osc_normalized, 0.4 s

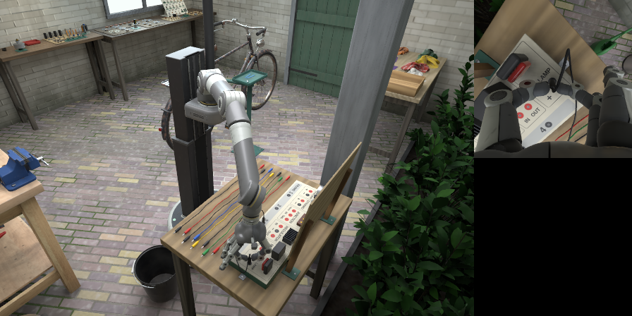R 637 -557 57, 11 -18 -98, -82 -58 1, 10, tips 0 -18 156, 30 101 174, 0 15 159, -30 97 176. Base. Camera 973 -1177 1039, -43 68 -59, 84 54 1

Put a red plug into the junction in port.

[-0.092, 0.081, 0.342, 0.026, 0.008, -0.128, 0.76, 0.000, -0.018, 0.004, 0.000, 0.102, -0.070, 0.000, 0.022, 0.001, 0.000, 0.136, -0.085, 0.000, 0.000, 0.000]
